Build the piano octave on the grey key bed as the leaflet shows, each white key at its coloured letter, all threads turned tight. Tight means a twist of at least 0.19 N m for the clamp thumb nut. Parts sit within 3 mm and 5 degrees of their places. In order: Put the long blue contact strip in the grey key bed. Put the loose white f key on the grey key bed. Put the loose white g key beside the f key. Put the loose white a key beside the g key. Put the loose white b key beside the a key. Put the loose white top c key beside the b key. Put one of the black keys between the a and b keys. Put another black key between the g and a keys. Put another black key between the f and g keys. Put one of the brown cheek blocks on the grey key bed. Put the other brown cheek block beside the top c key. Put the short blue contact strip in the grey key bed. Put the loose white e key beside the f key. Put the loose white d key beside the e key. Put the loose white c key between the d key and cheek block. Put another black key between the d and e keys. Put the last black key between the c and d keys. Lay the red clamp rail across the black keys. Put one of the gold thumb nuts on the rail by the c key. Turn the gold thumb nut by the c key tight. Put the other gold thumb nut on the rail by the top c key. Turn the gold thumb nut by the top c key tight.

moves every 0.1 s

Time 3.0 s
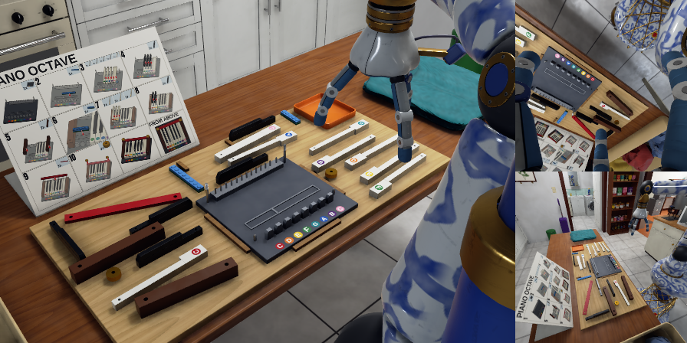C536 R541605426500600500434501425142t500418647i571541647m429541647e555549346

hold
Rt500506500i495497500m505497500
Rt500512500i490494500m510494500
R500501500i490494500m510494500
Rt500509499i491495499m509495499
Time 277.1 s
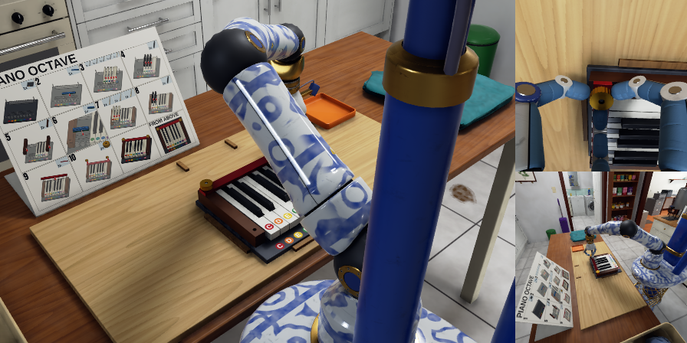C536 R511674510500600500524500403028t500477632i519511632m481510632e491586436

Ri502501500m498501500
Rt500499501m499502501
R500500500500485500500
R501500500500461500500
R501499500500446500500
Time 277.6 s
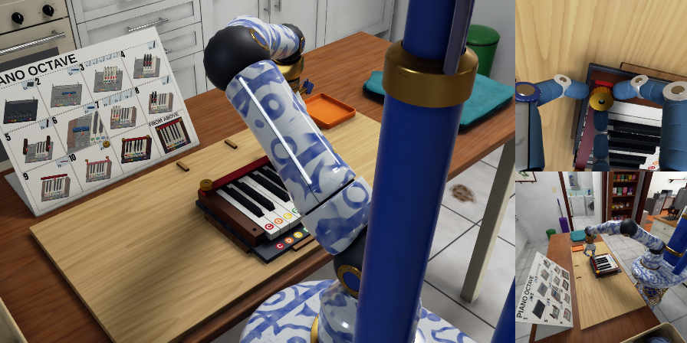C536 R511674510500600499550499413031t500476633i521511632m480512632e493584436

R501499499500443500500
R500500500500443500500
R500500500500443500500
R501499500500442501500
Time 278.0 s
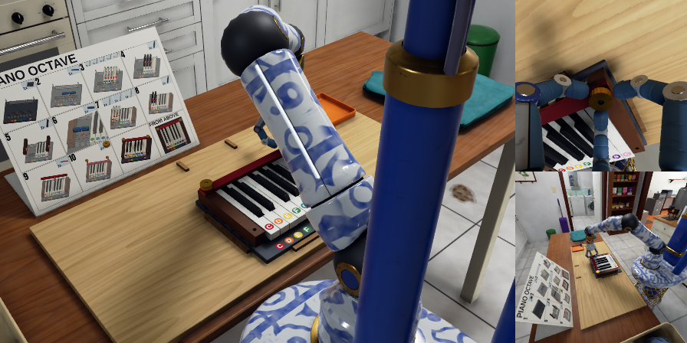C536 R511674510501600499596499472031t500476633i521511632m480512632e499579436

R501499500500443501500e514493502
R501500501500442500500
R500500500500442500500
R500499501500443501500
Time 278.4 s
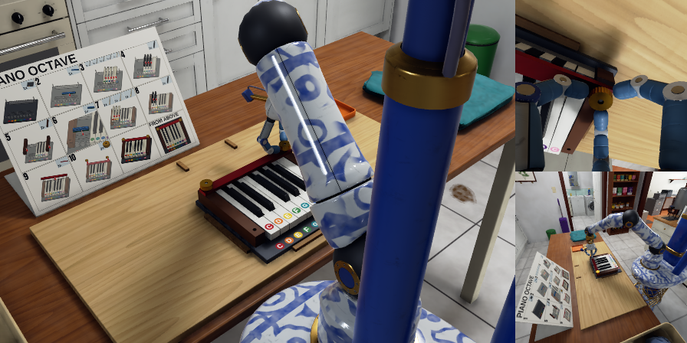C536 R512674510500600500575500566031t500476633i521511632m480512632e506576437

R500500501500443500500
R500500501500442500500
R500499500500443500500
R500499500500443500500
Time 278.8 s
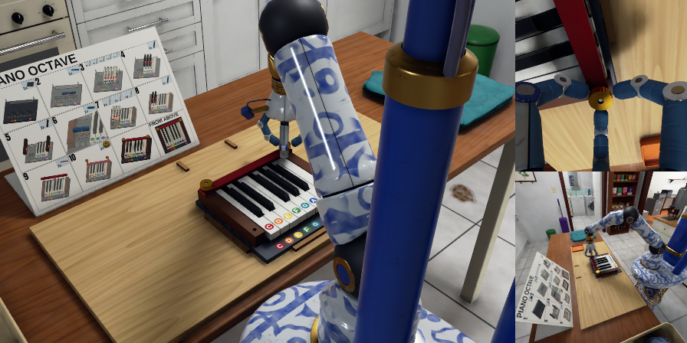C536 R512674510500600500497500600031t500476633i521511632m480512632e513573438

R500500500500443500500
R500500500500443500500
R499500500500443500500
R499499500500442500500
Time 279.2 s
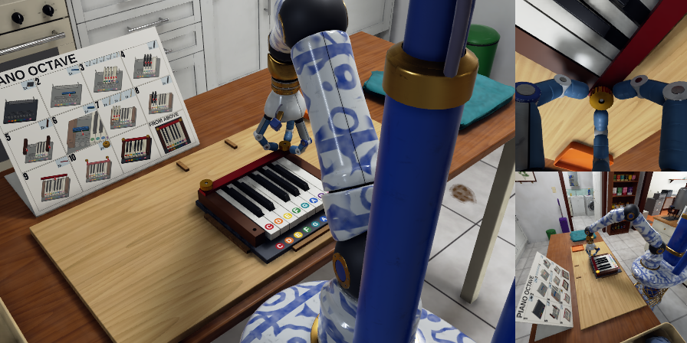C536 R511674510500600500421500562031t500476633i521511632m480512632e519572439

R499499500499442500500e511499503
R500500500499443500500
R500501499500444500500
R500500499500443501500
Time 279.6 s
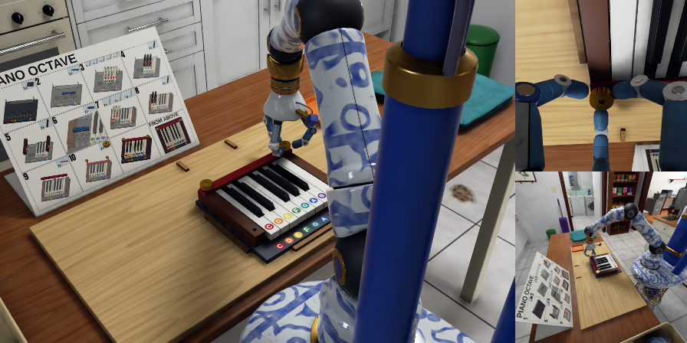C536 R511674510500600500402500478031t500476633i521511632m480512632e525571440

R499499499500443500500t500501500
R500500500500443500500t500506500i496498501m504498500
R500500500500442500500
R500500499500443500500m504498500
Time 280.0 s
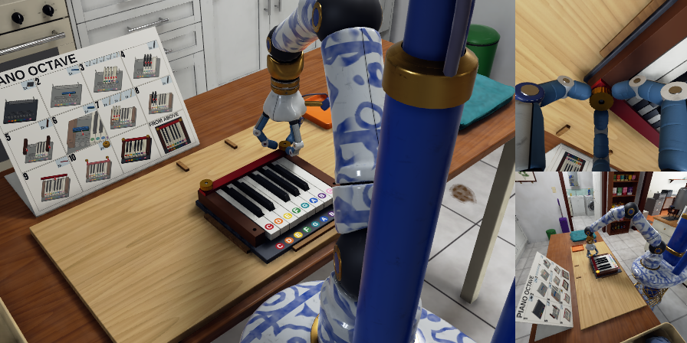C536 R511674510500600499455499411025t500480633i518510633m482511633e532572442

R500500499500443501500t500499500i495497500m504498500
R500500499500458501500i500500499m504498500
R500499500500482500500t500500499i499499499m501500500
Rt500506497i493496495m506497496
